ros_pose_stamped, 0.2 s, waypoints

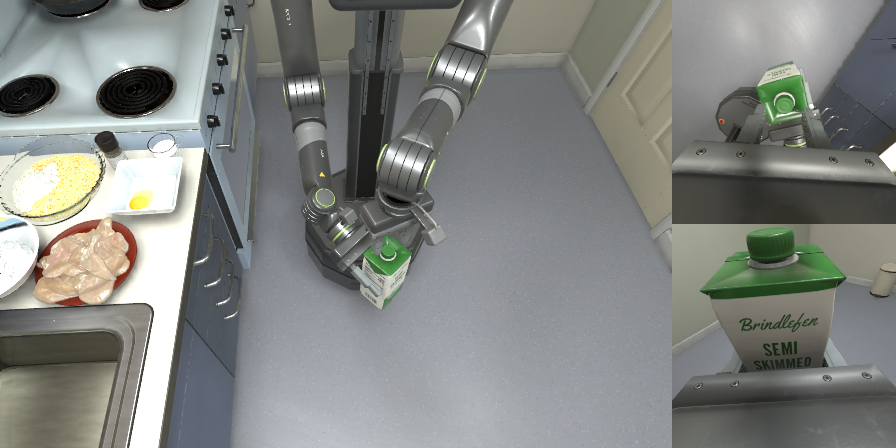R 632 -37 71, 68 66 -31, 69 -72 0, 67. L 623 -47 204, 0 0 -100, 39 -92 0, 45. Camera 1013 -157 869, -54 2 -84, 3 100 0
right_pose: {position: {x: 0.6323, y: -0.0375, z: 0.0711}, orientation: {x: -0.752, y: -0.303, z: -0.543, w: 0.219}}
right_gripper: {position: 0.0669}
left_pose: {position: {x: 0.6226, y: -0.0465, z: 0.2041}, orientation: {x: -0.980, y: -0.201, z: 0.000, w: 0.000}}
left_gripper: {position: 0.0448}

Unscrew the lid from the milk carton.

right_pose: {position: {x: 0.6319, y: -0.0377, z: 0.0723}, orientation: {x: -0.752, y: -0.303, z: -0.543, w: 0.219}}
right_gripper: {position: 0.0624}
left_pose: {position: {x: 0.6238, y: -0.0460, z: 0.1900}, orientation: {x: -0.980, y: -0.201, z: -0.001, w: 0.000}}
